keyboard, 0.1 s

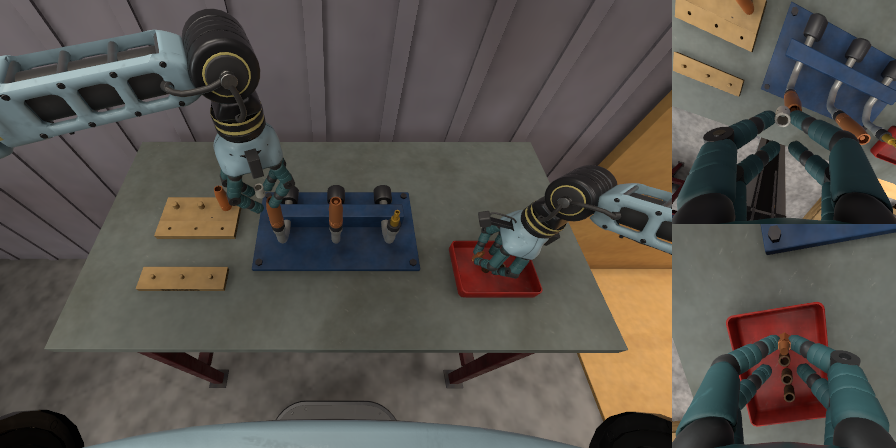R 304 577 295, -20 98 3, 15 0 99, 5, tips 19 -10 130, 19 11 130, -19 22 133, -19 -22 132. L -117 399 315, 0 100 0, 92 1 38, 12, tips 19 13 131, 19 -15 131, -19 -12 130, -19 13 130. Base. Head 0 57. Camera 634, 0 84 55, 100 0 0

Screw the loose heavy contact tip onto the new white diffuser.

R> a1 r22 s1 l1 x5 L> x12
